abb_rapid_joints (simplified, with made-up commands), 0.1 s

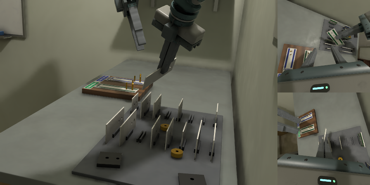R joints 97 57 -103 84 -57 71 -12, 652 -333 148, 2 51 -86, 54 -73 -42, 1. L joints 97 5 -92 87 -91 61 -110, 628 -200 195, 18 -44 -88, -28 -88 39, 63. Torso joints 784. Base. Camera 291 -1109 338, 33 89 -30, 94 -33 6
T_ROB_R: MoveAbsJ [97.5,57.3,-102.6,84.4,-57.1,70.8,-12.0], v10, fine, tool0;
T_ROB_R: g_MoveTo 1.4;
T_ROB_L: MoveAbsJ [96.9,5.1,-92.4,87.3,-90.7,60.7,-109.9], v10, fine, tool0;
T_ROB_L: g_MoveTo 62.6;
Set_torso [784.2];
Set_base [0.0,0.0,0.0];

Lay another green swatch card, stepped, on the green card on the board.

T_ROB_R: MoveAbsJ [93.7,64.5,-99.9,92.2,-47.5,61.7,-7.2], v400, fine, tool0;
T_ROB_R: g_MoveTo 0.3;
T_ROB_L: MoveAbsJ [97.1,3.9,-91.4,90.8,-97.3,55.4,-96.9], v300, fine, tool0;
Set_base [-0.1,-0.1,0.0];
